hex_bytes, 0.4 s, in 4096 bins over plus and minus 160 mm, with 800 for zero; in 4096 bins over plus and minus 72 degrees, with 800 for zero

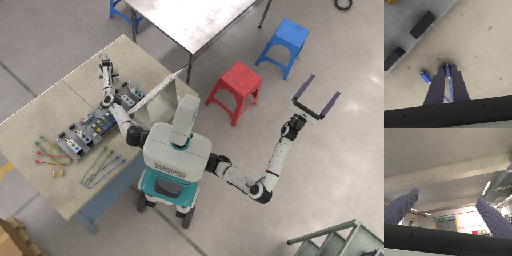R 703 1134 781, 47 -62 62, 87 24 -43, 128. L -377 1981 1295, -4 99 17, -97 0 -26, 14. Base. Camera 1995, 9 90 43, 99 -10 0

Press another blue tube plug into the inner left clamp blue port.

8008008008008008000007E47FF7497FB7F981CFF1800800800
